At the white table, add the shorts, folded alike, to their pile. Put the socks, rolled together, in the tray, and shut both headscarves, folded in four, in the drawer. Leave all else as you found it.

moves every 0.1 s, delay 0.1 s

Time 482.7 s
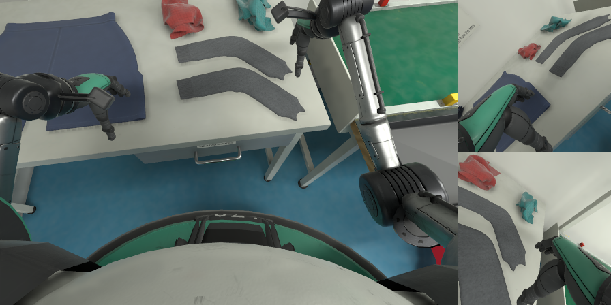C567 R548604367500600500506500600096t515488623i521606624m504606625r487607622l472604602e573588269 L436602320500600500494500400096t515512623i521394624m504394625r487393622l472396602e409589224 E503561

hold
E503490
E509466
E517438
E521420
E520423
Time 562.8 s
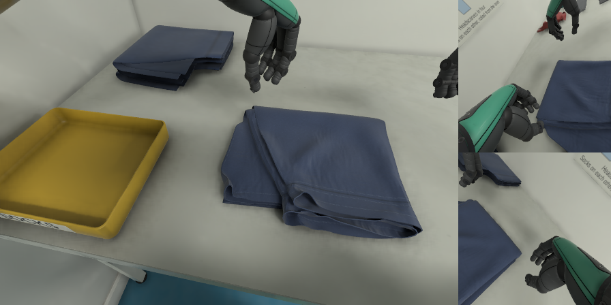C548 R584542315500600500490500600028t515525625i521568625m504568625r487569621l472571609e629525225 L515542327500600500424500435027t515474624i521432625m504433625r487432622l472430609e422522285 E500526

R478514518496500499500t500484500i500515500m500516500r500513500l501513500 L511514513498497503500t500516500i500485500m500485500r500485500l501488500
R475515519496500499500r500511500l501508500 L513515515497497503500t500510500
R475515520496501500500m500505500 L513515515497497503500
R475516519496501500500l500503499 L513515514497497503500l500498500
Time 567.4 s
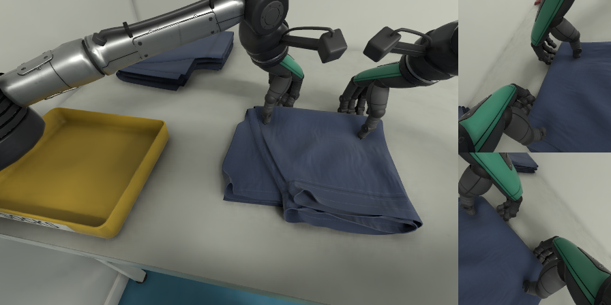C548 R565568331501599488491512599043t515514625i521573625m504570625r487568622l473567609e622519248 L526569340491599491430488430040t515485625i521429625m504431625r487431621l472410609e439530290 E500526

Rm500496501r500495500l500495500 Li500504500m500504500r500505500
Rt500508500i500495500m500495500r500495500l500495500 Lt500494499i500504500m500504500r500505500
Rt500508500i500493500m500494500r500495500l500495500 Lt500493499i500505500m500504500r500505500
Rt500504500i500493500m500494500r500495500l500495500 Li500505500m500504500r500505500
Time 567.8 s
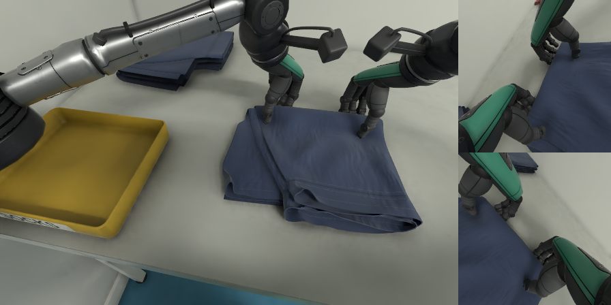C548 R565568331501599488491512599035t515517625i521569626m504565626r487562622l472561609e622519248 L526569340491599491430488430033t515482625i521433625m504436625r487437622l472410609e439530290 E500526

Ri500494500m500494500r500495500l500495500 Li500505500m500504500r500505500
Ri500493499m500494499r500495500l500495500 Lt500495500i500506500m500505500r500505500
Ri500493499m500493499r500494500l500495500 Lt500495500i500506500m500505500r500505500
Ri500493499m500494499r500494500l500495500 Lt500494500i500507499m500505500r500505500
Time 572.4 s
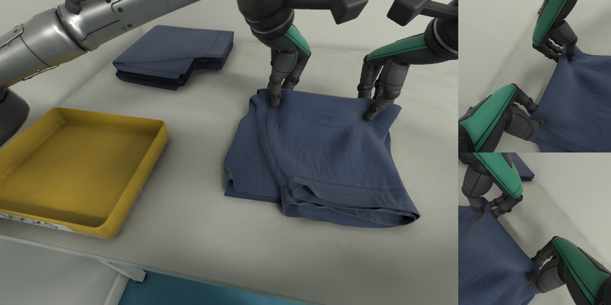C548 R564556328500600491491509599004t516529624i521548625m506548626r487548622l472549609e622517246 L525556337494600493430491430003t518469624i522450625m508452626r487453622l472412610e437526289 E500526

R500475488505500500500 L495474489504500497500e485488496
R500474489505500500500 L495474490504500496500i496520490
R501479491504501500500 L495478492503500497500
R501484493503500500500 L496484494502500498500
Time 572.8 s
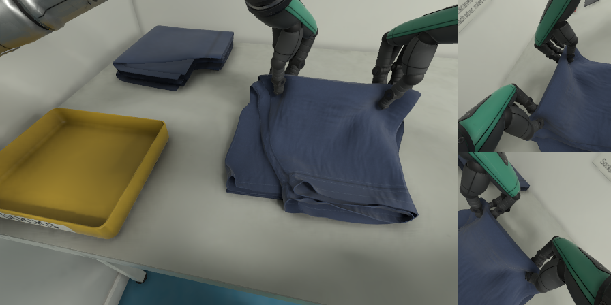C548 R564546325500600498491502600004t516529624i521549625m506548626r487548622l472549609e624517242 L525546333499600499429498429003t518469624i522450626m508451626r487453622l472412610e433522288 E500526

R502491496 L497491497
hold
hold
hold
hold
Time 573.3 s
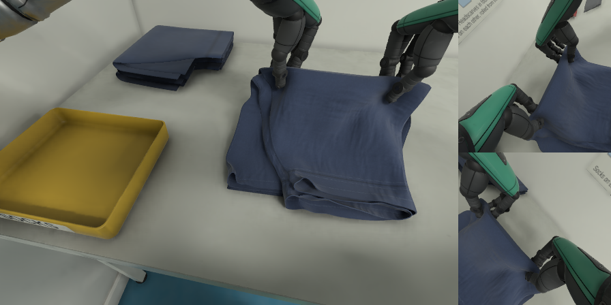C548 R563543323500600500491500600004t516529624i521549625m506548626r488548622l472549609e624517240 L524544332500600500429500429003t518468624i522449626m508451626r487453622l472412610e431521288 E500526

R500494498501501500500 L499494498501500499500
R499489497503501500500 L500488496503500499500
R498482495504500499500 L499481493504500499500
R499477493505500499500 L498477491505500499500m497511494
R499472491506500499500 L498473489506500499500
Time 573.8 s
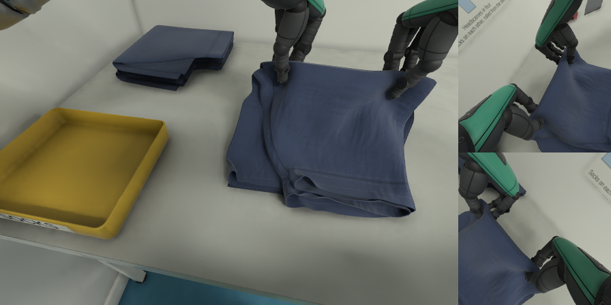C548 R563540322501600503491497600004t516529624i521549625m506548626r487548622l472549609e624516240 L524540330501600503429503429003t518469624i522450626m508451626r487453622l472412610e431519287 E500526

R499469490507500499500 L498470488507500499500
R498468489507500499500 L498468487507500499500
R498468490507499498500 L497468488507499499500e495483495
R500468495507498498500 L498468492507498498500
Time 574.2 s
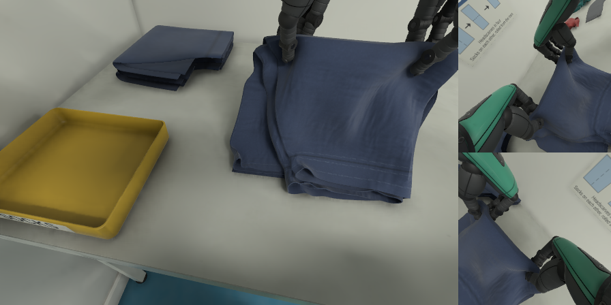C548 R562528319502599512491488599004t516529624i521549625m506548626r487548622l472549609e625515238 L524529326502599512429510430003t517468624i522450626m504451626r487453622l472412610e429515286 E500526

R502469501507497498500 L500469495507497498500
R504470506507497498500 L502470498507496498500
R504471507507496498500 L503471499508495498500
R504470508508496498500 L503471499507494497500
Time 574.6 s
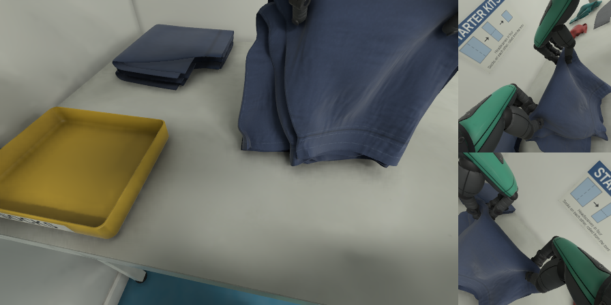C549 R563515319504597522488479597004t516529624i521549625m506548626r487548622l472549609e624512238 L524516324504597522433519429003t517468624i522449626m504451626r487453622l472412610e429508284 E500526

R504470508508495498500 L503471499507494497500
R505474511506494497500 L504474499506493496500
R507479515505493496500 L506479501505492495500e508486496
R510487521503492495500 L510486502503491494500e509489497
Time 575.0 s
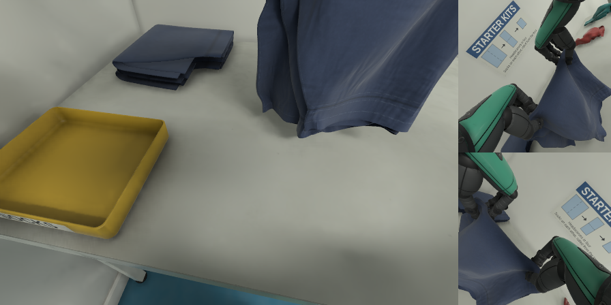C549 R565504323505595531480470593004t516530624i521549625m506549626r487548622l472549609e623510239 L525505325506595531440528425003t517468624i522449626m504451626r487453622l472412610e432502283 E500526

R512492525502491494500 L513491503501490493500
R512496527500490493500 L515494503501489493500
R511496528500490493500 L516495503501489493500
R511495528501489493500 L516495503500489493500
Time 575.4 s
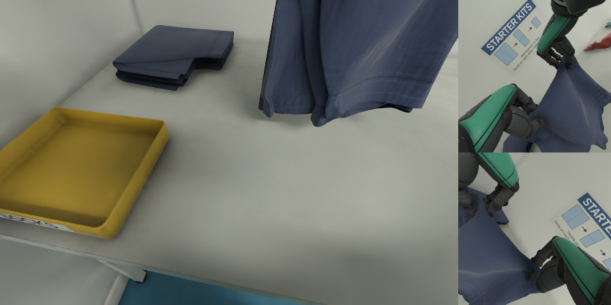C549 R569500332509593535467470589004t517530624i521549625m506549626r487548622l472549609e621509243 L530500326509593535454535419003t517468624i522449626m504451626r487453622l472412610e437499282 E500526

R510495527501489493500e492493512 L516495503500489492500
R510496527500490492500 L517495503500489492500
R509496527500490492500 L518495503500489492500
R508497527500490492500 L519495504499490492500
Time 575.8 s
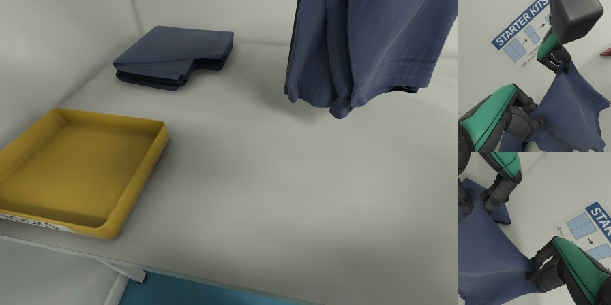C548 R573498344513592536451474583004t517530624i521548625m506549626r487548622l472549609e618507249 L537499328513592536470539413003t517468624i522449626m504451626r487453622l472412610e445497282 E500526

R508496527500490493500 L520495505499490492500
R507495526500490493500 L520495505499490492500e523488491
R507495525500490492500 L521494504500489492500e524484487
R506497523500491492500 L519494504500490493500e523484486
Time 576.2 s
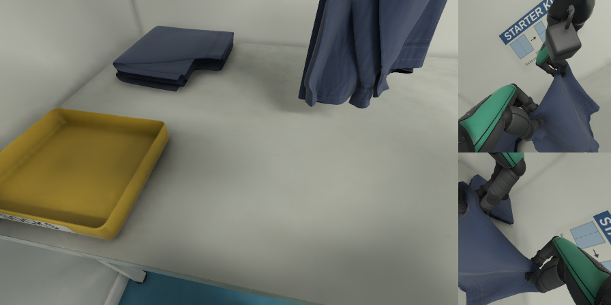C548 R576497354516591537438480576004t517530624i521548625m506549626r487548623l472549609e612504256 L545498330517591537487539409003t517468624i522448626m504451626r487453622l472412610e455494280 E500526

R505497520500492494500 L517495503500492494500e521487487
R504498516500494495500 L513496503499494495500e516490489
R503498512500496496500 L510496501500495496500e513493491
L506497500e507496495
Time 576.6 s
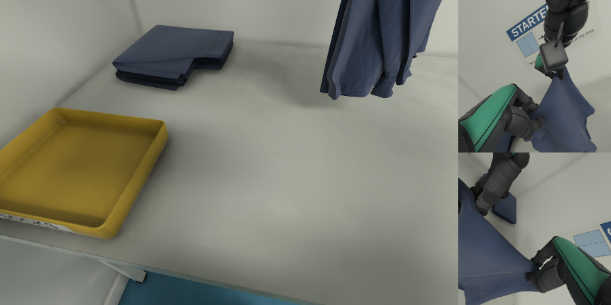C549 R578495362519590539428487568004t517529624i521548625m506549626r487549623l472549609e605501263 L552496333520590539502539408003t517467624i522448626m504451626r487453622l472412610e464489275 E500526

L502498498
R501500501
hold
hold
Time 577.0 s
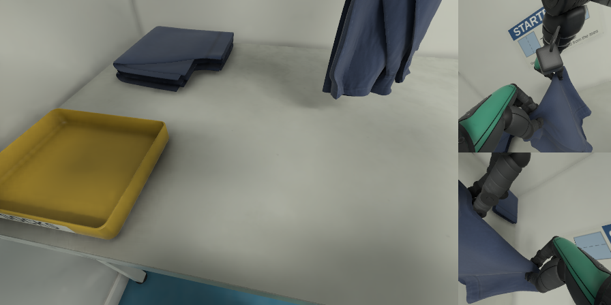C548 R578495363520590539426488567004t517529624i521548625m506549626r487549623l472549609e603501264 L554496333520590539505539408003t517467624i522448626m504451626r487453622l472412610e466488274 E500526

hold
E500496
E500478
E500452
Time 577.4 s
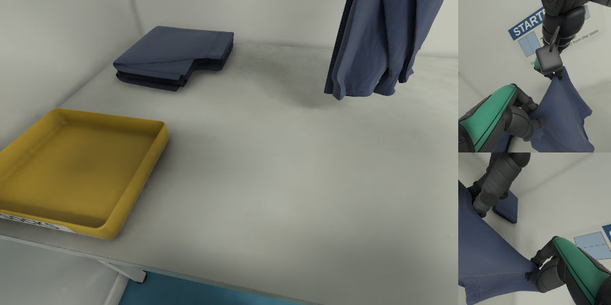C548 R578495364520590539426488567004t517529624i521548625m506549626r487549623l472549609e603501264 L554496333520590539505539408003t517467624i522448626m504451626r487453622l472412610e466488273 E500526

E500433
E500433
hold
hold
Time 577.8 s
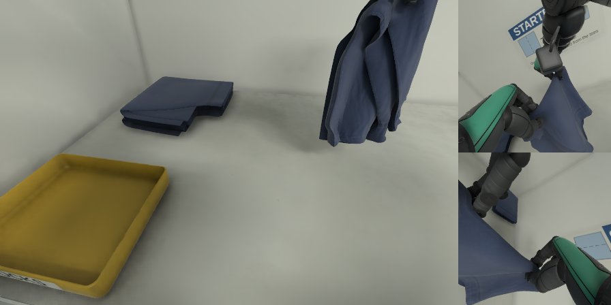C536 R578499361520590539426488567004t517529624i521548625m506549626r487549623l472549609e603505262 L554500331520590539505539408003t517467624i522448626m504451626r487453622l472412610e466493271 E500513

hold
hold
hold
hold
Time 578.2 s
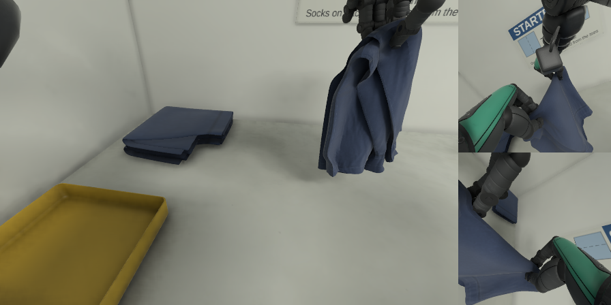C531 R578501361520590539426488567004t517529624i521548625m506549626r487549623l472549609e603507261 L554502330520590539505539408003t517467624i522448626m504451626r487453622l472412610e466494270 E500509

hold
hold
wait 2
B502501504
B508503513
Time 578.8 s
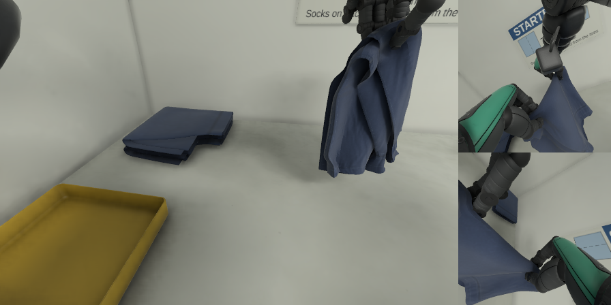C531 R578501361520590539426488567004t517529624i521548625m506549626r487549623l472549609e603507261 L554502330520590539505539408003t517467624i522448626m504451626r487453622l472412610e466494270 E500509

B515506525
R499502504500500499500 B521508535
L497501502499501499500 B526511544
R499501502 B530513551
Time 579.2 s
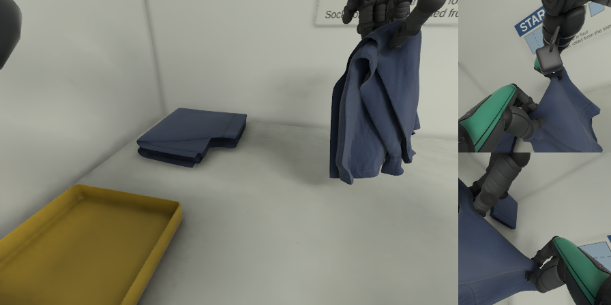C531 R578501361520590539426488566004t517529624i521548625m506549626r487549623l472549609e603507262 L554502330520590540505539408003t517467624i522448626m504451626r487453622l472412610e466494271 E500509

B532514556
B533514557
B533514557
B531513553
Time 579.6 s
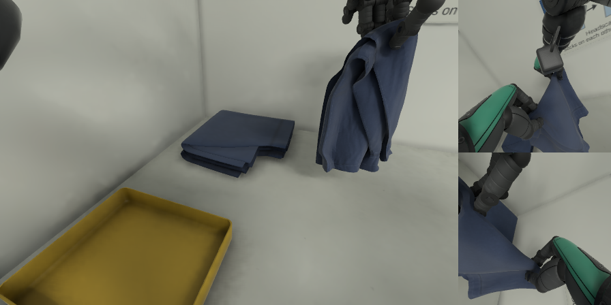C531 R578501361521590539426488566004t517529624i521548625m506549626r487549623l472549609e603507261 L554502330521590539505539408003t517467624i522448626m504451626r487453622l472412610e466494270 E500509

B527512548
B523509539
L500497495 B517507530
B511504518
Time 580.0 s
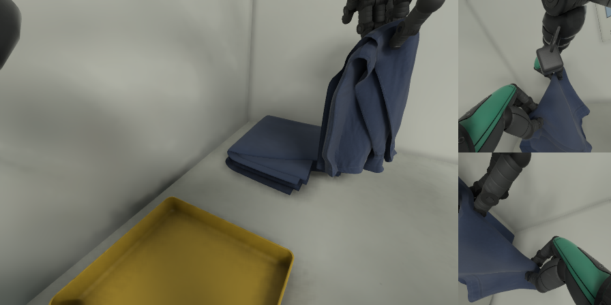C531 R578501361521590539426488566004t517530624i521548625m506549626r487549623l472549609e603506261 L554502330521590539505539408003t517467624i522448626m504451626r487453622l472412610e466494270 E500509

hold
hold
hold
hold
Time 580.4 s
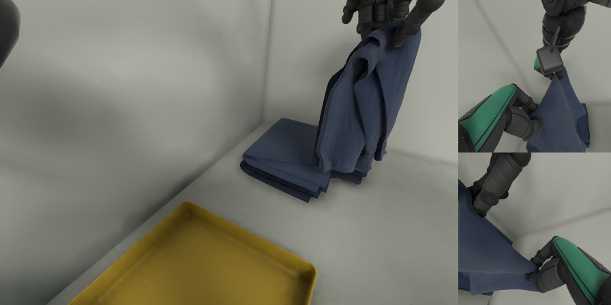C531 R578501361521590539426488566004t517530624i521548625m506549626r487549623l472549609e603506261 L554502330521590539505539408003t517467624i522448626m504451626r487453622l472412610e466494270 E500509

hold
R499500500500500500500 L499500500500500500500
hold
E497500
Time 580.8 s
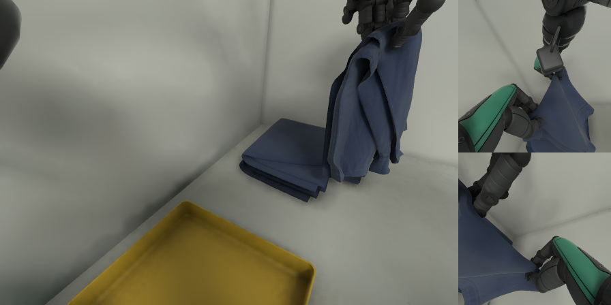C531 R578501361521590539426488566004t517530624i521548625m506549626r487549623l472549609e603507261 L554502330521590539505539408002t517467624i522448626m504451626r487453622l472412610e466494270 E500509

E480500
E454500
E433500
E432500
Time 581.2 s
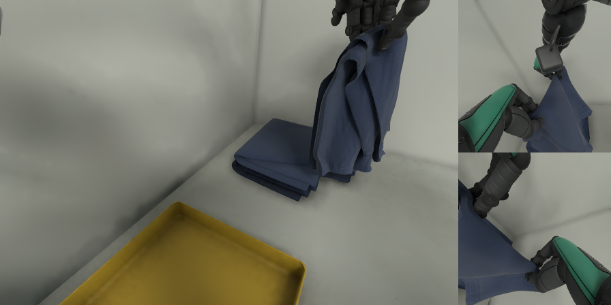C531 R570501364518590540423488562004t517530624i521548625m506549626r487549623l472549609e601507267 L548502333518590540511539408002t517467624i522448626m504451626r487453622l472412610e464494268 E497509

E451500
hold
hold
hold
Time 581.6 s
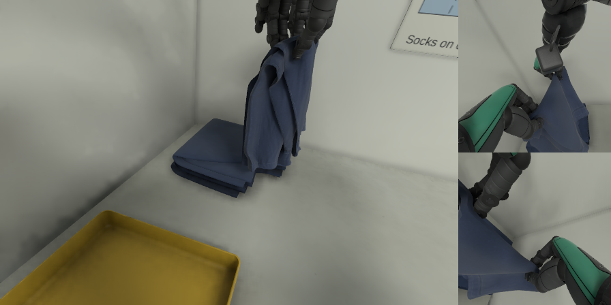C530 R539501376509590543411488544004t517530624i521548625m506549626r487549623l472549609e590507287 L524502341509590543530539413002t517467624i522448626m504451626r487453622l472412610e455495259 E483509

hold
hold
hold
hold
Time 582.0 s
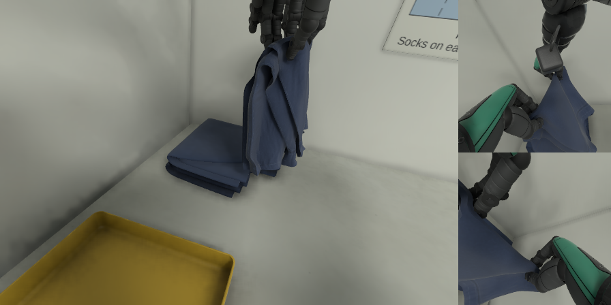C530 R538501376509590543411488543004t517530624i521548625m506549626r487549623l472549609e590507288 L523502341509590543531539413002t517467624i522448626m504451626r487453622l472412610e455495259 E483509

hold
hold
hold
hold
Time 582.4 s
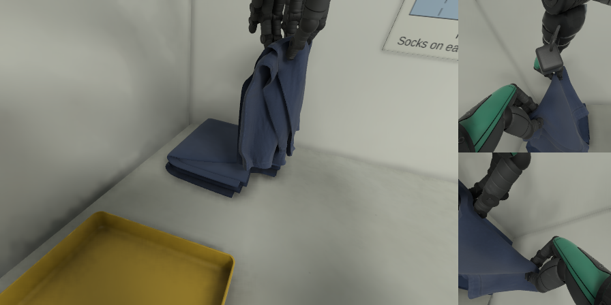C530 R538501376509590543411488543004t517530624i521548625m506549626r487549623l472549609e590507288 L523502341509590543531539413002t517467624i522448626m504451626r487453622l472412610e455495259 E483509

hold
hold
hold
hold
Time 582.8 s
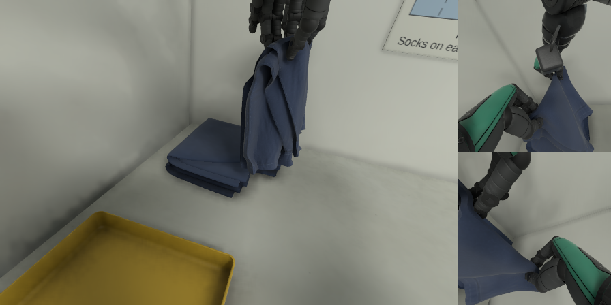C530 R538501376509590543411488543004t517530624i521548625m506549626r487549623l472549609e590507288 L523502341509590543531539413002t517467624i522448626m504451626r487453622l472412610e455495259 E483509

hold
hold
hold
hold
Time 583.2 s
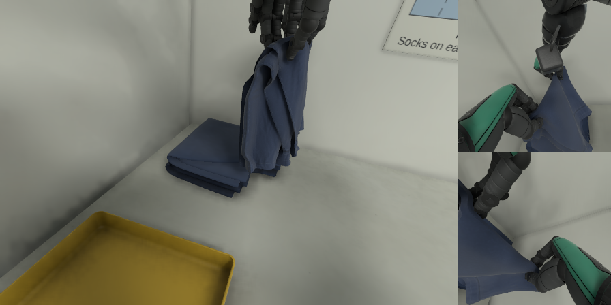C530 R538501376509590543411488543004t517530624i521548625m506549626r487549623l472549609e590507288 L523502341509590543531539413002t517467624i522448626m504451626r487453622l472412610e455495259 E483509

hold
hold
hold
hold
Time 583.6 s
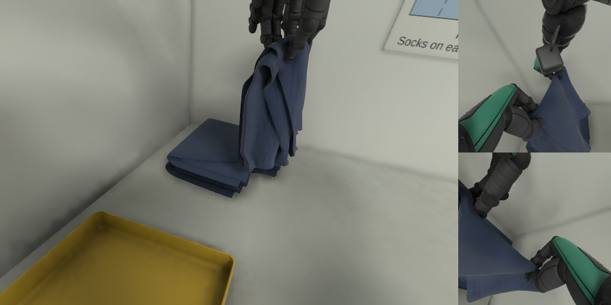C530 R538501376509590543411488543004t517530624i521548625m506549626r487549623l472549609e590507288 L523502341509590543531539413002t517467624i522448626m504451626r487453622l472412610e455495259 E483509

hold
hold
hold
hold
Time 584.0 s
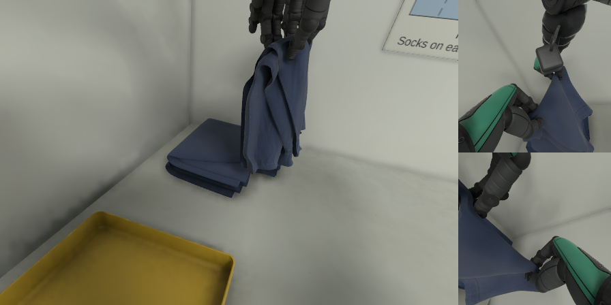C530 R538501376509590543411488543004t517530624i521548625m506549626r487549623l472549609e590507288 L523502341509590543531539413002t517467624i522448626m504451626r487453622l472412610e455495259 E483509

hold
hold
hold
hold
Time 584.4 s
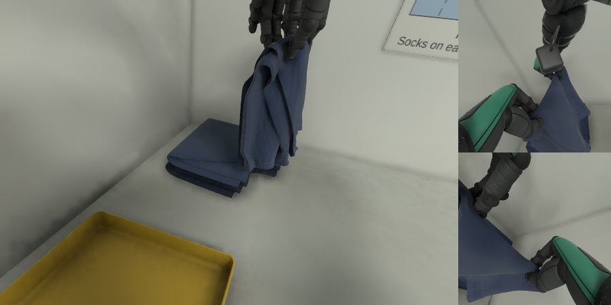C530 R538501376509590543411488543004t517530624i521548625m506549626r487549623l472549609e590507288 L523502341509590543531539413002t517467624i522448626m504451626r487453622l472412610e455495259 E483509

hold
hold
hold
hold
